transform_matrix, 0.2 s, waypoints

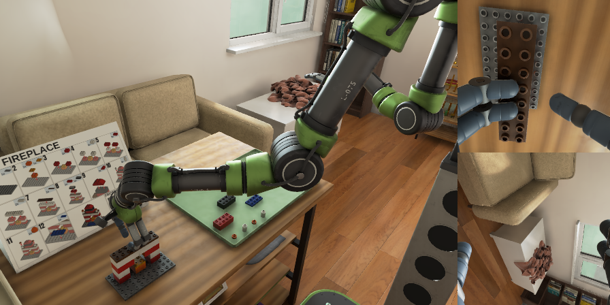R 536 -412 269, 84 -23 -50, 50 -4 86, 126, tips 0 -75 146, 12 74 147, -12 74 147. L 481 537 90, -1 1 -100, 100 1 -1, 28, tips 0 23 130, 12 -22 128, -12 -21 128. Base. Camera -146 858 751, 58 -64 -50, -72 -69 4
right matrix: 0.217 0.504 0.836 0.536 0.973 -0.044 -0.227 -0.412 -0.077 0.863 -0.500 0.269; gripper: 0.126; thumb: 0.000 -0.075 0.146; index: 0.012 0.074 0.147; middle: -0.012 0.074 0.147
left matrix: -0.014 1.000 -0.010 0.481 1.000 0.014 0.009 0.537 0.010 -0.010 -1.000 0.090; gripper: 0.028; thumb: 0.000 0.023 0.130; index: 0.012 -0.022 0.128; middle: -0.012 -0.021 0.128
base: 0.000 0.000 0.000

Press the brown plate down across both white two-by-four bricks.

right matrix: 0.217 0.506 0.835 0.537 0.973 -0.043 -0.227 -0.411 -0.079 0.861 -0.502 0.270
left matrix: -0.011 1.000 -0.001 0.479 1.000 0.011 0.002 0.535 0.002 -0.001 -1.000 0.084; gripper: 0.032; index: 0.012 -0.026 0.135; middle: -0.012 -0.026 0.135
